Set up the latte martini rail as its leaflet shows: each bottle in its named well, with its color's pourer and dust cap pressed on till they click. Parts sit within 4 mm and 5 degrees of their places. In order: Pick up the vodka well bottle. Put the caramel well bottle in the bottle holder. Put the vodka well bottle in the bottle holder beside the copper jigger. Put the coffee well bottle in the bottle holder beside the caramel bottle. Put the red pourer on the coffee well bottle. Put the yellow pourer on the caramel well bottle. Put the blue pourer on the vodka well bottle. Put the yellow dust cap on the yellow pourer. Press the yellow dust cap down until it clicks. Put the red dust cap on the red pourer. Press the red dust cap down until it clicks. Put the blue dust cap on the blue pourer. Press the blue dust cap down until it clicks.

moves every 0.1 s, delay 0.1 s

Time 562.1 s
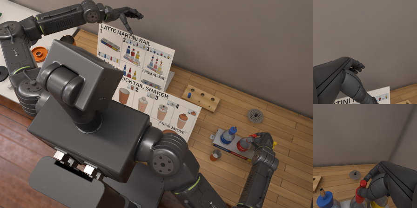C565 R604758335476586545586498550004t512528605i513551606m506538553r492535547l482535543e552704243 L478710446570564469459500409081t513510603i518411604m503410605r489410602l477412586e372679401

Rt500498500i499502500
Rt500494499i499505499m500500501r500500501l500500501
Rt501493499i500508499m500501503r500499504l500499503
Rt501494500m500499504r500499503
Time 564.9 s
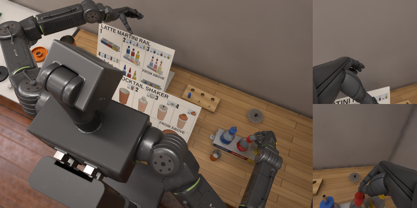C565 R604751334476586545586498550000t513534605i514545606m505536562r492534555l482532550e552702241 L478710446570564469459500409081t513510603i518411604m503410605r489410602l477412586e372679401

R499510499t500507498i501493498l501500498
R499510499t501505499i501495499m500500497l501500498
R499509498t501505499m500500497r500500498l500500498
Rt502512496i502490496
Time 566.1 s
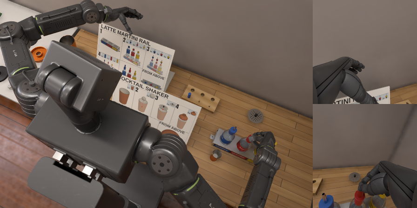C565 R604753334476586546586497550000t514536605i517542605m505537555r492535549l482534545e553702241 L477710445570564469459501409081t513510603i518411604m503410605r489410602l477412586e372680401

R501486497500500500500t500511496i500490496 L504483501
R506479490t500505498i500495498m500500502r500500501l500500501 L505477501500501501500
R509476486501499500500t501493500i499508501m500500505r500498503l500500503e495496494 L504475500
R503480499503496502500t501485500i498514500m500500505r500499505l500499504e500503502 L501481499
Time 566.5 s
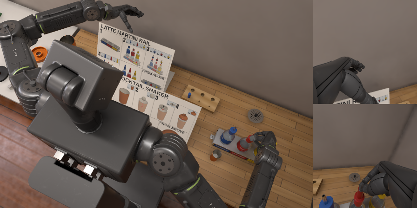C565 R604750334476586545586497550000t512536605i515543606m505537555r492535549l482535544e553701240 L479706446570564469459500409081t513510603i518411604m503410605r489410602l477412586e372679402

R494486521505493505500t501485500i498517500m500500505
R486491544507490507500t500489500i499511499m500499503r500500503
R483494557508488508500l500500501
R481495562509487508500r500500502l500500501
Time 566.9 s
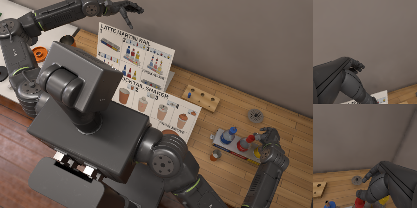C565 R604745337470583547583499555013t513521605i513558606m505537561r492534554l482534548e554702243 L479701446569565468458500409081t513510603i518411604m503410605r489410602l477412586e373677402

R479495563509487508500l501499502
R478495563509487508500
R478494562509488509500
R480495559509489508500
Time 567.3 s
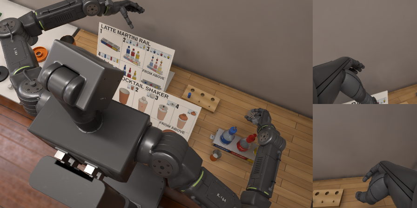C565 R597744357456575549575501566015t513520605i513559605m505536562r492534556l482533550e563703254 L479702446569565468458500409081t513510603i518411604m503410605r489410602l477412586e373677402

R482495553508490507500
R485496543506492505500
R488496532505493504500
R492497519
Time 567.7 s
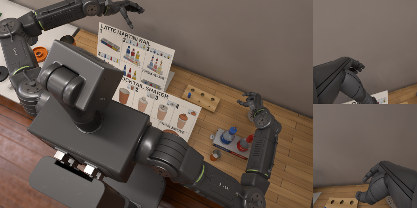C565 R591742374444567549567501575015t513520605i513559605m505536562r492534556l482533550e567709267 L479702446569565468458500409081t513510603i518411604m503410605r489410602l477412586e373677402

R495498509
hold
hold
hold
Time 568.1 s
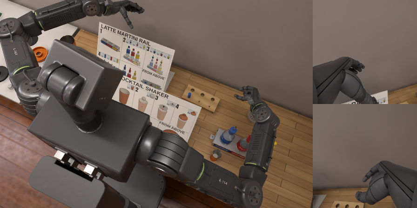C565 R589742379441565549564500577015t513520605i513559605m505536562r492534556l482533550e567711272 L479702446569565468458500409081t513510603i518411604m503410605r489410602l477412586e373677402

R499500500
hold
hold
L499499499
L498499500
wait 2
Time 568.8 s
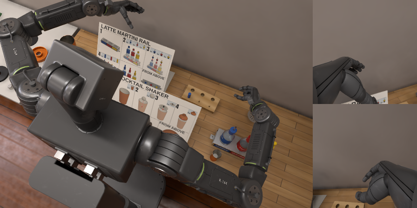C565 R589742379441565549564500577015t513520605i513559605m505536562r492534556l482533550e567711272 L479702446569565468458500409081t513510603i518411604m503410605r489410602l477412586e373677402

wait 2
R499501499 L499502499
R499508499e500509501 L499508499e501508501
R499517499e500518501 L499517499e501517501
R499527499e499527502 L500527499e501526501
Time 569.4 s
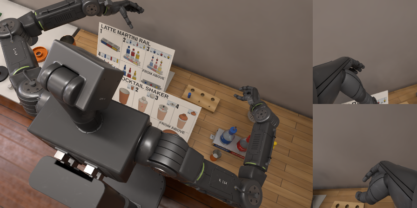C565 R589742379441565549564500577015t513520605i513559605m505536562r492534556l482533550e567712272 L479702447569565468458500409081t513510603i518411604m503410605r489410602l477412586e373677402

R499533499e498532503 L500533499e501530500
R499533499e498532503 L500533499e501531500
R499530499e499530502 L499530499e501530500
R499525499e501527501 L499525498e501528501
